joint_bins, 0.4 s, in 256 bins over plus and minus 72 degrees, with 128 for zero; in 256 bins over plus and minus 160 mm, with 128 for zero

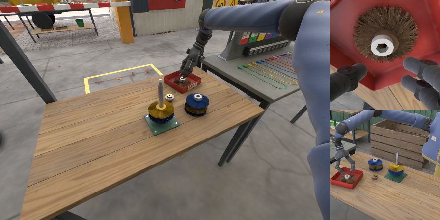R joints 109 23 -122 58 -60 51 -46, 1003 -161 92, -6 45 -89, -100 -3 5, 52, tips 0 -38 176, 15 36 178, -15 36 178. Torso joints 464. Camera 141 -8 535, 73 -3 -68, -4 -100 0

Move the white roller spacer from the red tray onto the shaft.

128 128 128 128 128 128 128 87 128 128 128 128 128 128 128 128 128 128
